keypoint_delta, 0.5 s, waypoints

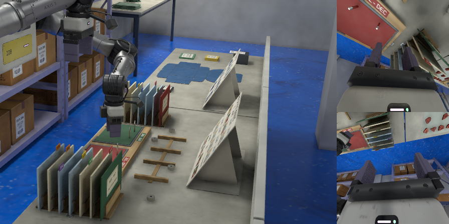R -230 322 1369, 0 100 0, -20 0 -98, 94. L -158 675 1690, 1 100 0, 29 0 -96, 50. Base. Camera 862, 2 33 94, 100 -6 0

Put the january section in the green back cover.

L499453388512500542483499465 B500500500
